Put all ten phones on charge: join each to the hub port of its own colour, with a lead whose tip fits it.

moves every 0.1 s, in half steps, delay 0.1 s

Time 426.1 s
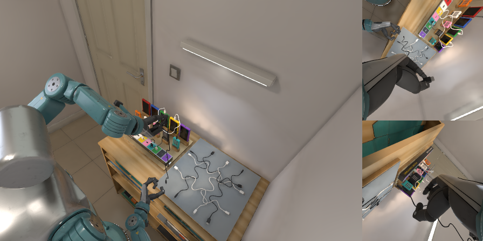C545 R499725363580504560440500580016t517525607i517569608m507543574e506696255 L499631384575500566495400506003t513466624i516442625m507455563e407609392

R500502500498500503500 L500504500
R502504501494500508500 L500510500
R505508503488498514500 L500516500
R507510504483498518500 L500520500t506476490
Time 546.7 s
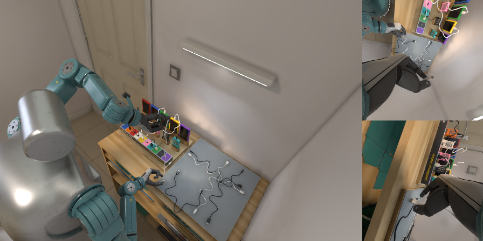C545 R497747379584553506494497600017t515524625i515569625m506543574e472724281 L501639391593501536498400507000t516465624i517444625m506455563e406610420

R513504502
hold
R504500501
hold
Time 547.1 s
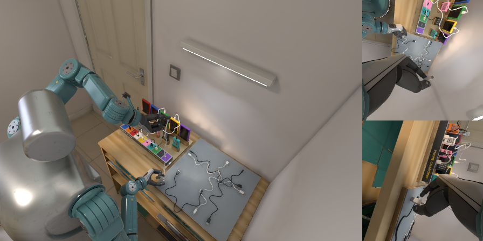C545 R500747380585553505496496600017t515524624i515569625m506543574e471725282 L501639391593501536498400507000t516465624i517444625m506455563e406610420

hold
Rt500503500i500497500
Rt500506500i500495500
hold
Rt500505500i500495500
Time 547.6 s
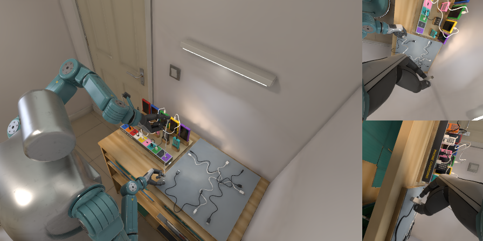C545 R500747380585553505496496600012t515528625i515566625m506543574e472725282 L501639391593501536498400507000t516465624i517444625m506455563e406610420

Rt500504500i500495500
Rt500504500i500495500
Rt500505500i500495500
Rt500501500i500498500
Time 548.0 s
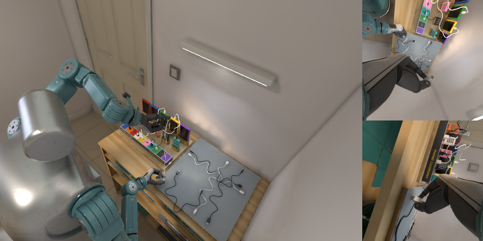C545 R500747380585553506496496600005t515532625i515561626m506543574e472725282 L501639391593501536498400507000t516465624i517444625m506455563e406610420

Rt501504498i501495498m500500499
Rt501508497i502492497m500500497
Rt501511496i502490496
Ri501491497m500500497
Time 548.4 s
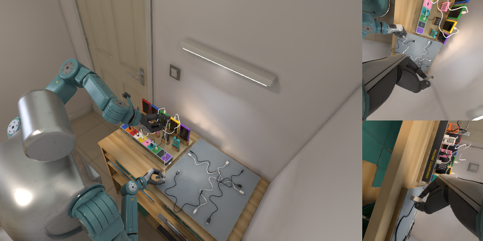C545 R500747380585553505496496600004t515533624i516560625m506544572e472725282 L501639391593501536498400507000t516465624i517444625m506455563e406610420

Rm500500497
Rm500500497
Rm500500497
Rt501512496i502488496m500500497 Lt503476490
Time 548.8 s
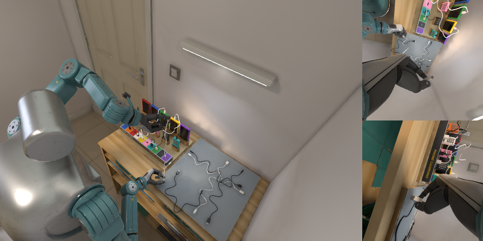C545 R500747380585553505496496600003t515534624i516560625m506544569e472725282 L501639391593501536498400507000t516465624i517444625m506455563e406610420

R498496499498496499500t502520493i504480492m500500497
R498492499498492499500t502524491i504476490m500500497
R501488498501486498500m500500497
R502484497501480498500t503524490m500501498
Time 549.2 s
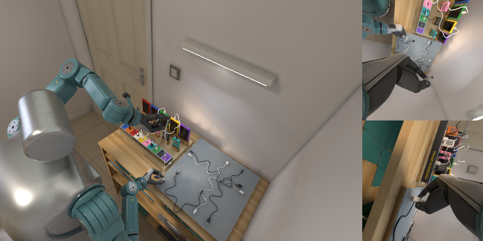C545 R500746380585552510490496599001t513535624i520558625m506544565e474723280 L501639391593501536498400507000t516465624i517444625m506455563e406610420

R502478494499472497500t506524490i500477489m500501498
R503472495498468496500t508524490
R502472497499466494500
R502472497501466496500t509524491
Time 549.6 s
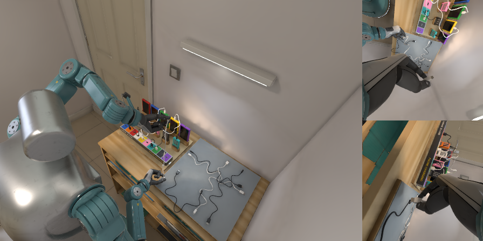C545 R500740379582550529468498595002t513534624i517558625m506545563e486716273 L501639391593501536498400507000t516465624i517444625m506455563e406610420

R503470495499466497500
R503468495499466497500t507525490i504478490
R507466497499466497500
R514458500498468499500
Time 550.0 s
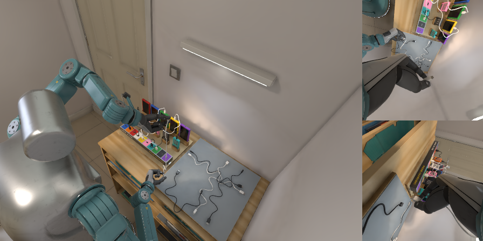C545 R500735379575548546448499585003t518534624i516558625m506545563e497707269 L501639391593500536498400507000t516465624i517444625m506455563e406610420

R522446503497470501500t501525490
R530434506496474502500
R539424507495478504500
R545420509494480506500
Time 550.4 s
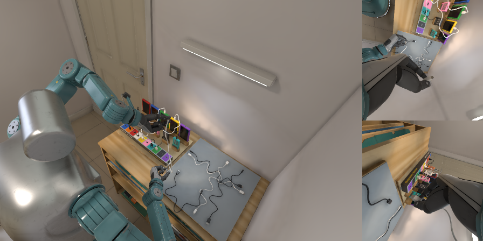C545 R505722381563550559432500573003t519534624i516558625m506545563e512689267 L501639391593500536498400507000t516465624i517444625m506455563e406610420

R542426509494482506500
R535436509497486505500
R524454507498490503500
R515472503498494503500t499525490
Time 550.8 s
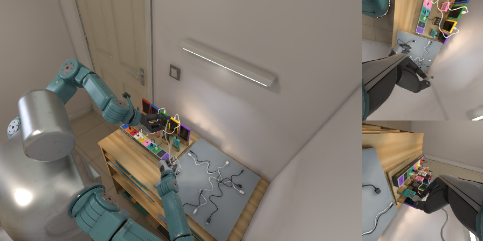C545 R513707383554554565423500564003t519534624i516558625m506545563e520670268 L501639391593500536498400507000t516465624i517444625m506455563e406610420

R506488502
R502496501
hold
hold
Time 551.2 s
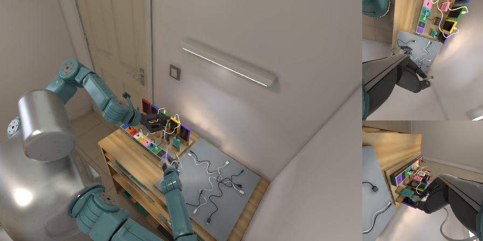C545 R514705383553555565422500563003t517534624i516558625m506545563e521667268 L501639391593501536498400507000t516465624i517444625m506455563e406610420

hold
R498498506 L498502506497498498500
R497494512 L496506514492496497500
R494490523501498498500 L490512529486494496500
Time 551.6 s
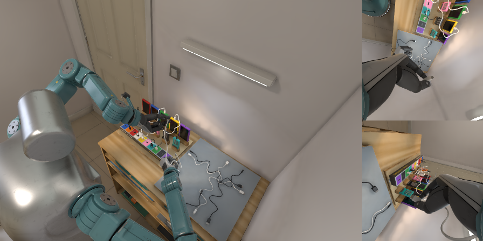C545 R514704384553555565422500563003t517534624i516558625m506545563e521667268 L501640392593500537497400508000t516465624i517444625m506455563e406611421

R492486533 L487516542482490495500
R491482545 L484522557477486492500
R491476552503502499500 L483526565471482490500e466526547
R489474555 L482528570468482490500
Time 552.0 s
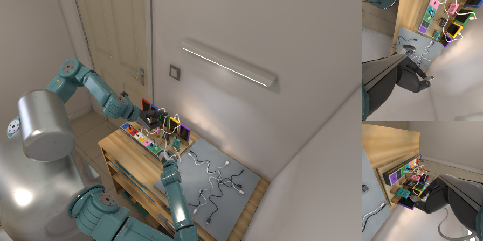C545 R513701391552554566422500562003t517534624i516558625m506545563e523672275 L498644402590502544491403523000t516465624i517444625m506455563e402615428

R488474554 L480526569468482490500
R488476554501500498500 L479526570469482489500
R488476554t499524490 L481526571469482489500
R489476555504500498500 L481526571468482490500
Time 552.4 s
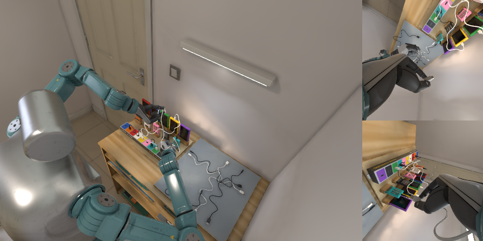C545 R510695405553553566422500563003t517534624i516559625m506545563e525680292 L493650419582508556477414545000t516465624i517444625m506455563e391625441

R489476555 L479526570468482490500
R488476554e501502566 L479526570469482489500
R488474554501500498500 L481526571469482489500
R488474554 L481526571469482489500
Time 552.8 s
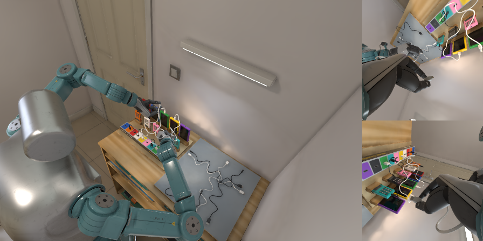C545 R508690415554551567422500563003t513534624i516559625m506545563e525682302 L489655433576515563466426558000t516465624i517444625m506455563e384631446

R488476554501500498500t504524490 L481526571469482489500
R489474555 L481526571469482489500
R489474555503500499500 L481526571468482490500
R488474554504500498500 L481526571468482490500e462528510
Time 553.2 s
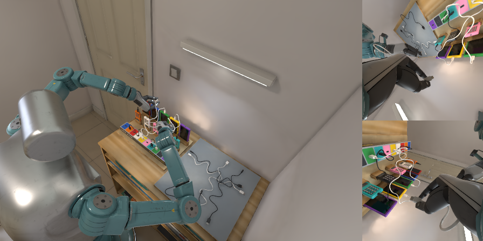C545 R505684429554550567422500563003t514534624i516559625m506545563e523681319 L484662450568526569450447569000t516465624i517444625m506455563e373642452

R488476554 L481526571469482489500e466526508
R488476554 L481524571469482489500e467526507
R489476555501500498500 L480526573466482489500
R489474555 L480524573469482489500
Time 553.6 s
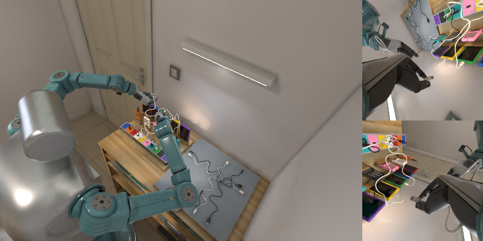C545 R503680439555549568422500563003t514534624i516559625m506545563e521679329 L480667464562536570439466572000t516465624i517444625m506455563e368646453

R488476554503500499500 L480526573469482489500
R488476554504500498500 L481526571469482489500
R490482551 L482530570471482490500
R491498542505500496500t505524490 L489542563475482488500
